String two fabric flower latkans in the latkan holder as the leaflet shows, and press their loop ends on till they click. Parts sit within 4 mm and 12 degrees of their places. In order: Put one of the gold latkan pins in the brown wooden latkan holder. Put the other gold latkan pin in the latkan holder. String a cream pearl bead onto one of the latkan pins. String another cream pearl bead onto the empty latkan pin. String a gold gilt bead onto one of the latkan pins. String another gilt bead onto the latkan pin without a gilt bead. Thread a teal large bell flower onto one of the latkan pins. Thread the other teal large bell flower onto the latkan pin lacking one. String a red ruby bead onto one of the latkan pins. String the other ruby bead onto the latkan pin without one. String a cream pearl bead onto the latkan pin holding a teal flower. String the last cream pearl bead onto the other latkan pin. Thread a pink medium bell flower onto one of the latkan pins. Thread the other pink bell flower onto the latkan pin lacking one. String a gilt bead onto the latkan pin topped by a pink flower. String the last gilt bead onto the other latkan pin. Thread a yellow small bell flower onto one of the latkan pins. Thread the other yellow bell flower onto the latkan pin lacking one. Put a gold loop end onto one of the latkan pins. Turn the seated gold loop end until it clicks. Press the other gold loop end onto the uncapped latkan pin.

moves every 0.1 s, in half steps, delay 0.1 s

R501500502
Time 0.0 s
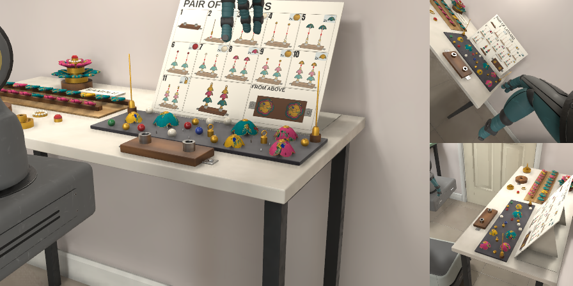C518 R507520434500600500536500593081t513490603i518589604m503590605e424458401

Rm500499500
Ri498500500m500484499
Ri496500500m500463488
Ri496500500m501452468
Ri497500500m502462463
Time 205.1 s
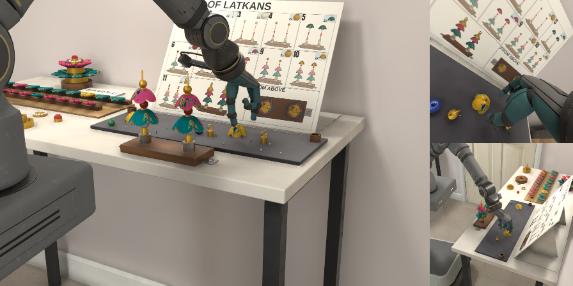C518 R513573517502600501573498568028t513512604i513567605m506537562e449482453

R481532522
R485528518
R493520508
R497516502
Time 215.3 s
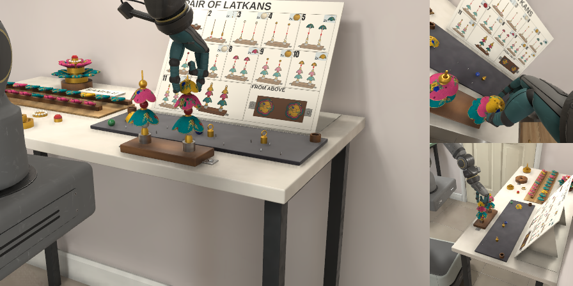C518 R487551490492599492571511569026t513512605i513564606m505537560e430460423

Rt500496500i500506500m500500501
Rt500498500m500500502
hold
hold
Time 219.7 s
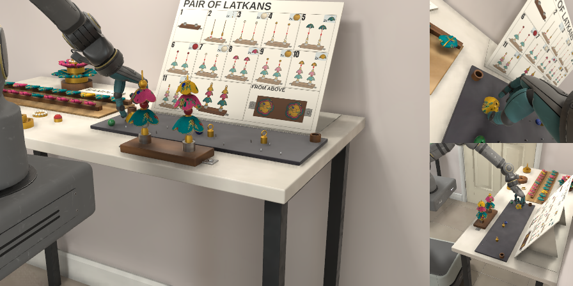C518 R453578547502600501584498554022t513515604i513563605m505537562e412491465

hold
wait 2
Rt500503500i500498500
Rt500505500i500496500
Ri500496500
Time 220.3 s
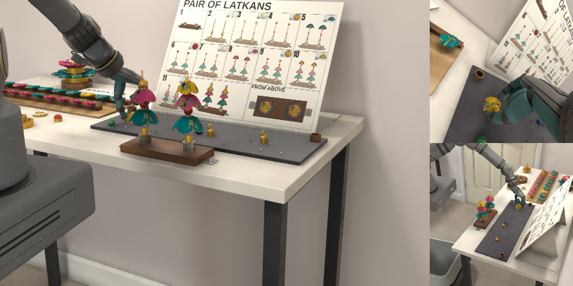C518 R453578547502600501584498554021t513516604i513563605m505537562e412492465

Rt500504500i500496500
Rt500504500i500496500
Ri500496500
Rt500501500i500498500
Rm500500499
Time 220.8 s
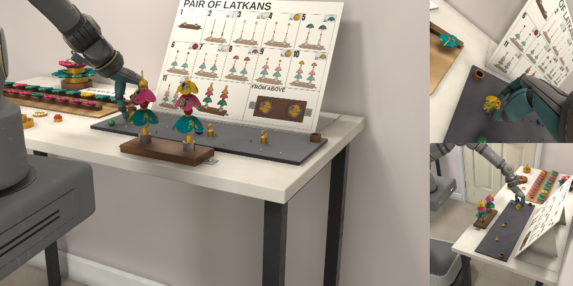C518 R453578547502600501584498554014t513521605i513558605m505537562e412492465

R503500501
R513500507500496500500t500503500i500498500m500500498
R525500516500494500500
R533500523500492500500
R536500528500490500500
R538500527500490500500t500502499
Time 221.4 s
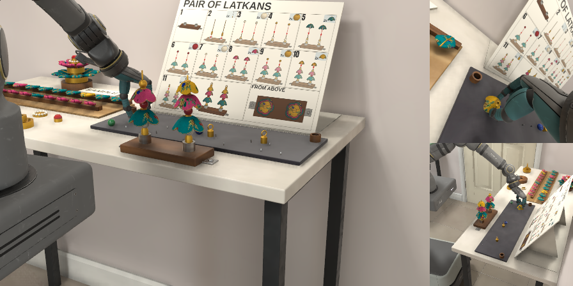C518 R456578549502600501583498556014t513521605i513558606m505537560e415493466

R539500529501490502500
R538500527501490502500
R538500527501490502500
R538500527500490500500
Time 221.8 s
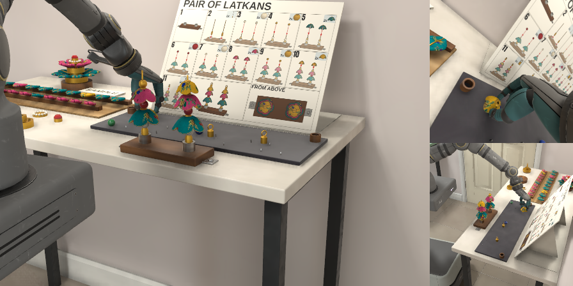C518 R462578553502600501580498561014t513521604i513558606m505537560e421496468

R537500525500490500500
R529500518
Ri500498499
hold
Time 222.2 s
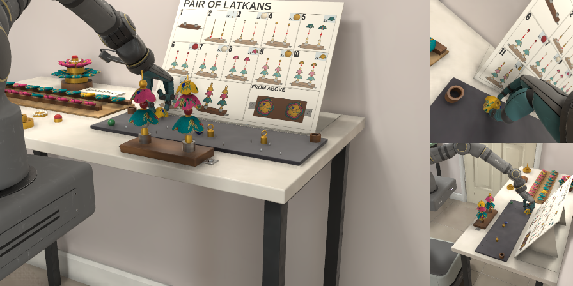C518 R467578557502600501576498565014t513521604i513558606m505537560e427499470

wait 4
R500502500t500501500i500499500
R500504500499500503500t500499500i500499500
R502506503496500505500i500501500
R505510504493500508500t500498500i500502500
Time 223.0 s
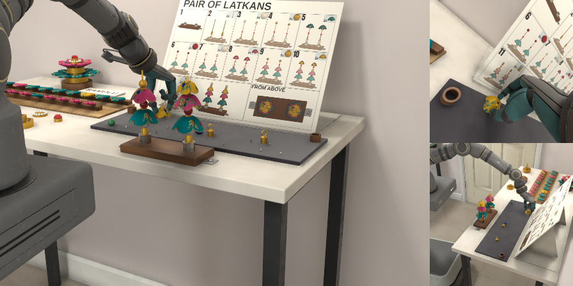C518 R468578558501600501576498565014t513521604i513558605m505537560e427500470

R505516504489500513500t500497500i500503500
R506520503486500517500t500497500i500503500
R505516502487500514500t500494500i500506500m500500501
Rt500495500i500506500
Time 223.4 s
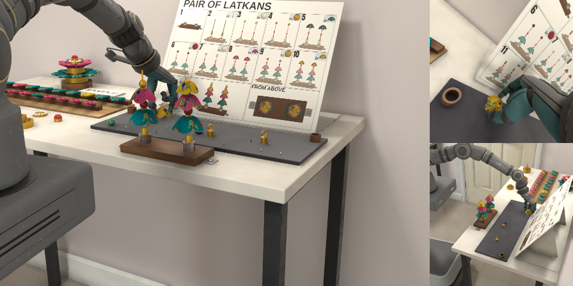C518 R468580558495600496576506565020t513516604i513561605m505537560e432504471

Rt500496500i500506500m500500502
Ri500503500
Ri500499500
Ri500498500
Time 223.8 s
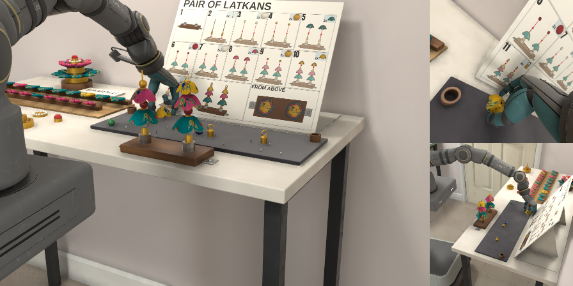C518 R468581558492599492575511565027t513512604i513567605m505537562e434507471

Rt500505500i500495500
R500500500i500495500
Ri500495500
Rt500505500i500495500
Rt500502500i500498500
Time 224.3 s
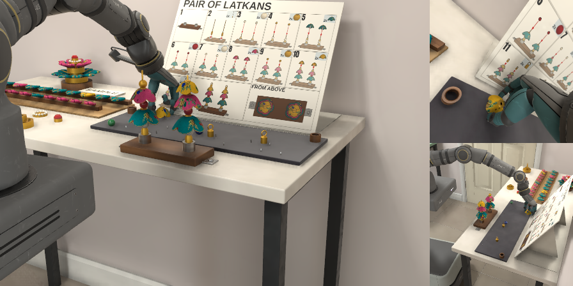C518 R468581558492599492575511565024t512513605i513563605m505537562e434507471

R502498499t501502500m500500499
Rm500500498
hold
hold
R500496500t500504500i500498500
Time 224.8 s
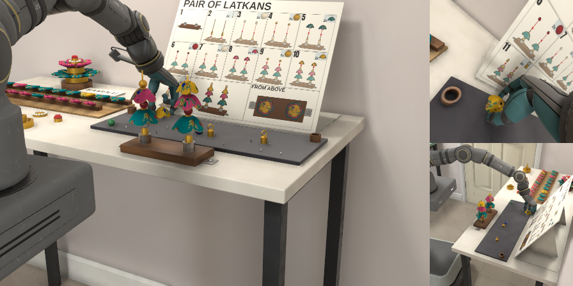C518 R468581558492599492575511565024t513513605i513563606m505537560e434506471

R500494500
R502490499
R502476495
R504452486
R506426469
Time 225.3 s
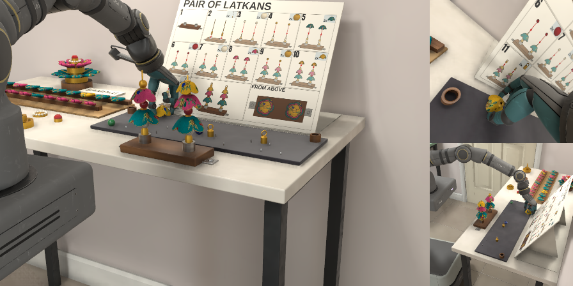C518 R468580558492599492575511565023t513514605i512563606m505537560e434505471

R508408445
R511400422500498500500
R512400406
R513406396
